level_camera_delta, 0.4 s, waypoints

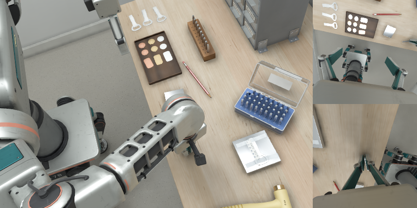R -67 951 369, -5 100 7, -81 0 -58, 6. L -234 742 657, 0 100 0, 30 0 -96, 144. Camera 970, -14 86 48, 99 16 0

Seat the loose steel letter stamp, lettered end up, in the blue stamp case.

R535448525515465469494 L500500500
